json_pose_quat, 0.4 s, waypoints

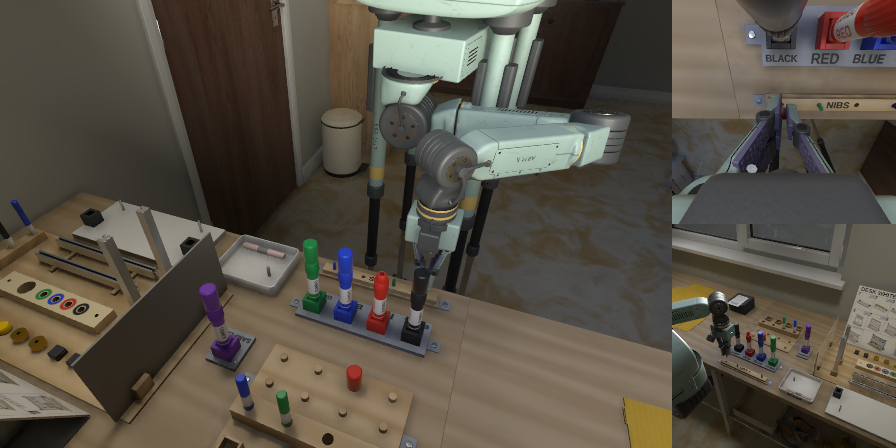R 504 189 817, 0 0 -100, 21 -98 0, 5. Base. Camera 1020 357 1355, -64 -46 -62, -57 82 -2
{"arm": {"position": [0.504, 0.189, 0.817], "rotation": [0.000, -0.994, -0.106, -0.001], "gripper": 0.005}, "base": [0.000, 0.000, 0.000]}

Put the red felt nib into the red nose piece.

{"arm": {"position": [0.555, 0.170, 0.899], "rotation": [0.002, -0.994, -0.105, 0.001], "gripper": 0.000}}
